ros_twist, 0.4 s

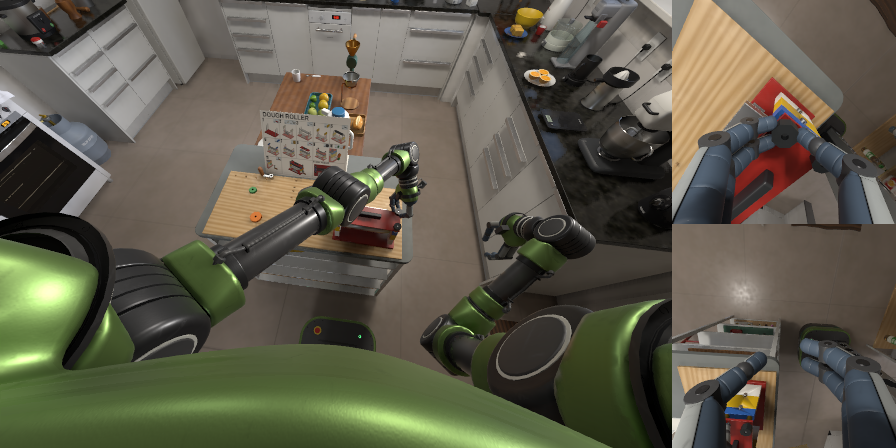R 432 -441 1162, 0 0 -100, -99 -15 0, 36, tips 0 -27 145, 12 26 147, -12 26 147. L 578 -174 1081, -4 1 -100, -83 -56 3, 19, tips 0 21 145, 12 -16 145, -12 -15 146. Base. Head 8 62. Camera 97 6 1825, 46 6 -88, 13 -99 0

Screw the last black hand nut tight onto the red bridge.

right_twist: {linear: {x: 0.000, y: 0.000, z: 0.000}, angular: {x: 0.00, y: 0.00, z: 0.00}}
right_gripper: {position: 0.036}
right_thumb: {thumb_x: 0.000, thumb_y: 0.000, thumb_z: 0.000}
right_index: {index_x: 0.000, index_y: 0.000, index_z: 0.000}
right_middle: {middle_x: 0.000, middle_y: 0.000, middle_z: 0.000}
left_twist: {linear: {x: 0.000, y: -0.005, z: 0.001}, angular: {x: -0.02, y: -0.07, z: 0.00}}
left_gripper: {position: 0.005}
left_thumb: {thumb_x: 0.000, thumb_y: 0.012, thumb_z: 0.003}
left_index: {index_x: 0.000, index_y: -0.005, index_z: 0.001}
left_middle: {middle_x: 0.000, middle_y: -0.009, middle_z: 0.002}
cmd_vel: {linear: {x: 0.000, y: 0.000}, angular: {z: 0.000}}
head: {pan: 0.00, tilt: 0.00}
